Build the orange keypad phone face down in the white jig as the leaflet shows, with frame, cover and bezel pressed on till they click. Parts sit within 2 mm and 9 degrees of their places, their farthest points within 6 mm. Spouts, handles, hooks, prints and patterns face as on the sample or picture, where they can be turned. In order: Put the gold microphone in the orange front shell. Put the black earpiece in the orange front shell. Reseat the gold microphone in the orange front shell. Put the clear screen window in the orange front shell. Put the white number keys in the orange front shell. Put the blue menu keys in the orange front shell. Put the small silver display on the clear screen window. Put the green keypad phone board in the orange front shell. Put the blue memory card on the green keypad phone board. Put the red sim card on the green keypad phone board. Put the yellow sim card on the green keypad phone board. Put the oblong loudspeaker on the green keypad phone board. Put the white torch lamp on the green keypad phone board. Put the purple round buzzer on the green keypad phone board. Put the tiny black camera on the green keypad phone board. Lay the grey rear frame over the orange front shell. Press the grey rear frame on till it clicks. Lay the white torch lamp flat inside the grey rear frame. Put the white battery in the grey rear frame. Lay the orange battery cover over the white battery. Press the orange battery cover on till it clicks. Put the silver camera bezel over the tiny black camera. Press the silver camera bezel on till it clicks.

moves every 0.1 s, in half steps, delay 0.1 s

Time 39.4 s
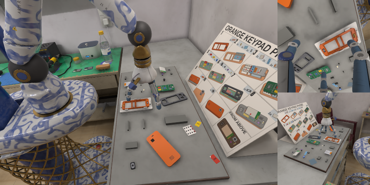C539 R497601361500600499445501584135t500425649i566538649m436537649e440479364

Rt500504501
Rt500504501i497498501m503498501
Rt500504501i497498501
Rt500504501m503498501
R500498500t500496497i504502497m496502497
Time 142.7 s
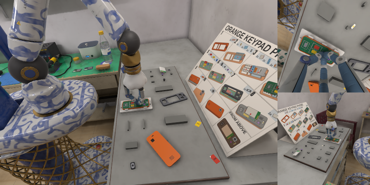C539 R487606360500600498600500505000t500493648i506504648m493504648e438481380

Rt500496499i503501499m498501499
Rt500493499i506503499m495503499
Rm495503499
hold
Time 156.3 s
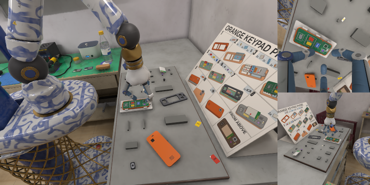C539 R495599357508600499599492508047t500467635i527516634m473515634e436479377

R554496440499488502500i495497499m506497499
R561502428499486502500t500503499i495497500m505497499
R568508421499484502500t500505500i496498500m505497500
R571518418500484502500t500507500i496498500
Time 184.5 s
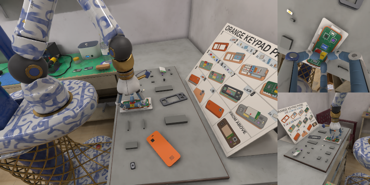C539 R481607356500600498505498400022t500481632i516509632m483509633e437486393

R501492467500490498500t500501500i499500500m501500500
R499490451502484500500
R501488432500478502500i502501502
R503488415500474500500
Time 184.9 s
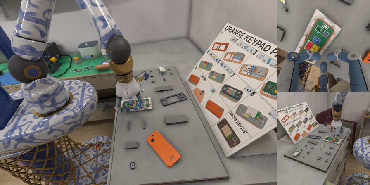C539 R480605346500600498517498401020t500482632i515509632m485509632e440484386

R503496399500470500500
R503504388500466500500
R502512385500464500500
R502518385498464499500e547524428
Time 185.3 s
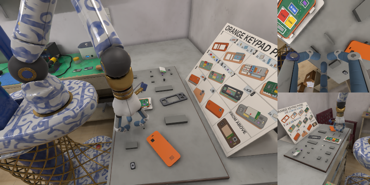C539 R481606322499600499541500409020t500482632i516509633m485509632e448485370

R502520395498466499500e542528433
R501518409500470500500
R499516426500476500500
R499514443498482499500
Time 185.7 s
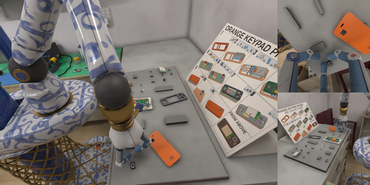C539 R480610302499600499560500420020t500482632i516509633m485509632e456491356

R500510463498490499500
R501508479500494500500
R500504492500496500500
R501500496
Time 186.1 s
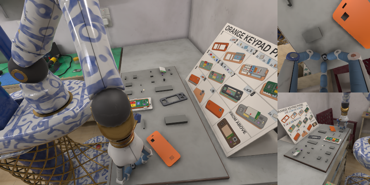C539 R480612296498600499565500424020t500482632i516509633m485509632e458493351

hold
R500500500
hold
R500502500
R500504498498500500500
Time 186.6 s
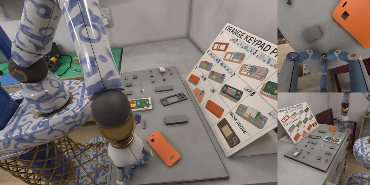C539 R480612296499600499565500424020t500482632i516509633m485509632e458493351

R500504498
R500504500
hold
hold
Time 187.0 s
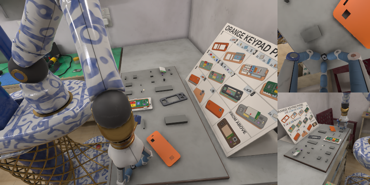C539 R480613296499600498565499424020t500482632i516509633m485509632e458494351

hold
Rt500505500i495497500m504497500
hold
Rt500505500m504497500
Rt500500499i498499498m501499499
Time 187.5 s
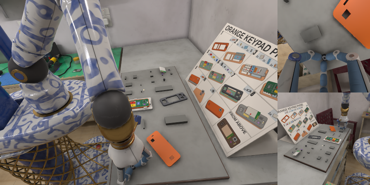C539 R480613296499600498565499424014t500485633i513508634m487507633e458494351

Rt500501498m502499498
hold
R500500500
R500498500
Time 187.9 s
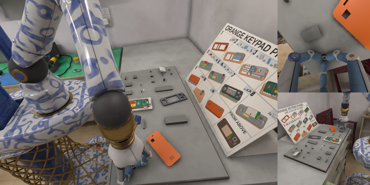C539 R480613296499600498565499424014t500485632i513507632m487507632e458494351

R500494500
R500490500
R500486500
R500480500
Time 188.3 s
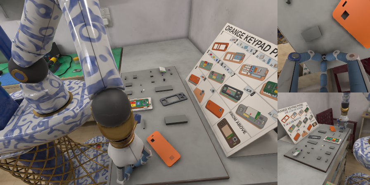C539 R481611296499600498565499424014t500485632i513507632m487507632e457493352

R499476504
R498472511
R496470519
R495472532500502500500
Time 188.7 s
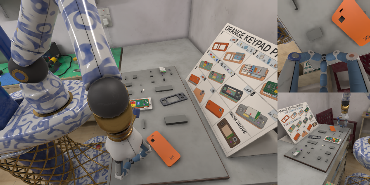C539 R480605298499600498565499424014t500485632i513507632m487507632e454489355

R491478549500504500500
R491484566500504500500
R488492583500506502500e469478550
R487498593500506502500e466480555
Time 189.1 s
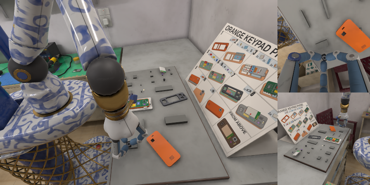C539 R478602312499600498562499422014t500485632i513507632m487507632e447483364

R486500600502506500500e461480552
R485502602502506500500
R484508600500506502500
R486512600500506502500
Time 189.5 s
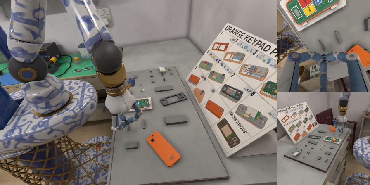C539 R475603334500600497559498419014t500485632i513507632m487507632e438479375

R487514595502506500500
R487516587502506500500i499498499
R488518573502506501500
R491516558
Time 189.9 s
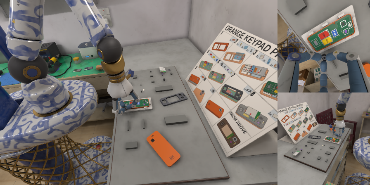C539 R473606353500600498555498416014t500485632i513507632m487507632e432479383

R495512540502502500500e493506522
R496508526e497506515
R497506513
hold
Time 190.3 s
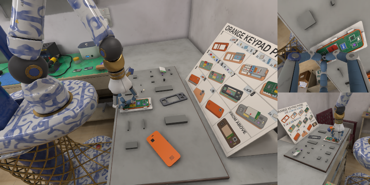C539 R472608360500600498554499416014t500485632i513507632m487507632e432480387

hold
hold
R502502500500502500500
hold
R500502500
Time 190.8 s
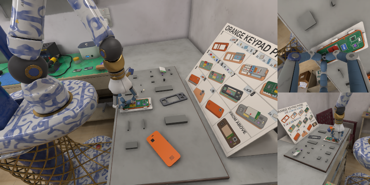C539 R472609360500600498553499415014t500485632i513507632m487507632e432480387

R500502500
hold
hold
hold
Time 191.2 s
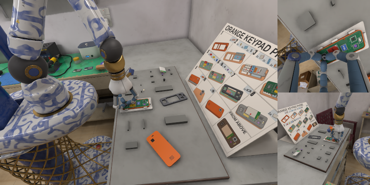C539 R472609360500600498553499415014t500485632i513507632m487507632e432480387

Rt500501500i499500500m501500500
Rt500501500i499500500m501500500
Rt500499500i501500500m499500500
Rt500498500i502501500m498501500
Rt500497500i503501500
Ri502502500m498501500
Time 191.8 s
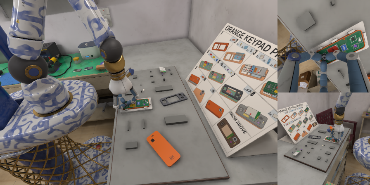C539 R472609360500600498553499415016t500484632i514507632m486508632e432480387

Rm498501500
hold
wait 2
R500498500
R500496500
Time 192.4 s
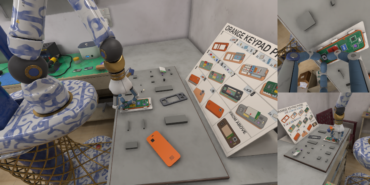C539 R472609360500600498553499415020t500482632i516509632m484509633e432480387

R500494500
R500492500
R500492500
hold
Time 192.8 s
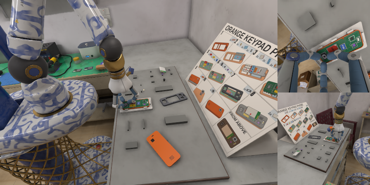C539 R472608360500600498553499415020t500482632i516509632m484509633e431479386

R500498500
R500498500
hold
hold
R503498505500498500500m501500500
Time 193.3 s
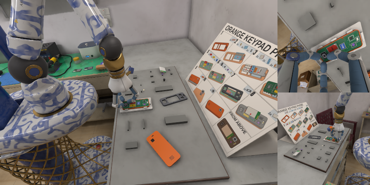C539 R472607360500600498553499415020t500482632i516509632m484509633e431479386

R509496514500494500500
R520492526500488500500
R529490538502484500500
R541498554504478499500
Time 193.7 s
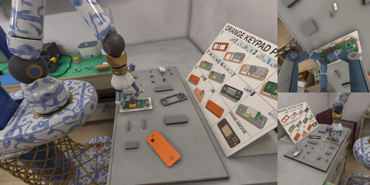C539 R477606365500600499560499420020t500482632i516509632m485509633e430480389

R550508566504470499500
R554514572504468499500
R556514571506470499500
R547512559505474497500
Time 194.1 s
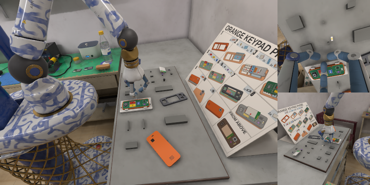C539 R488608380500600501576501436020t500482632i516509632m485509632e436485394

R535512545503480497500
R521510530504486499500
R514508517502492500500
R506504507
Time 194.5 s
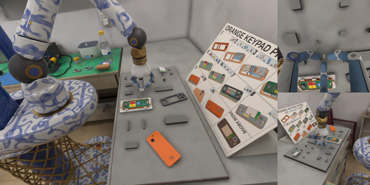C539 R494611387500600503583501445020t500482632i516509632m485509632e439489397

hold
R500500500
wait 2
R500500500
R502504500
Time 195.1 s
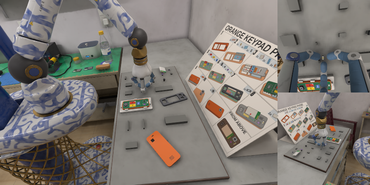C539 R494611388501600503583501445020t500482632i516509632m485509632e439489397

R502508500
R500508500
R498506499
R500504498
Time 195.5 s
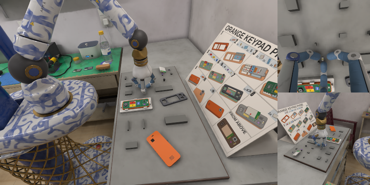C539 R494613388500600503583501445020t500482632i516509632m485509632e440490397

hold
hold
R500500500
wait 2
R500500502
hold
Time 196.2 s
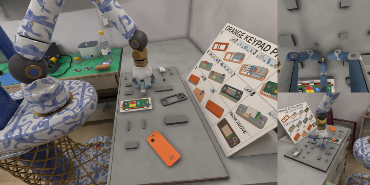C539 R495613388501600503583501445020t500482632i516509632m485509632e440490397

R499500506
R500500508
R500498508
R500498508
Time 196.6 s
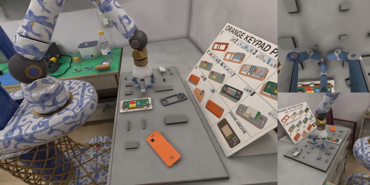C539 R495613389500600503583501445020t500482632i516509632m485509632e440490398

R499500506
R501500504
hold
R500498498
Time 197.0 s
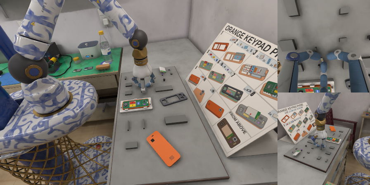C539 R495613390501600503583501445020t500482632i516509632m485509632e440490398

R499496496
R499492496
R499490496
R499490496
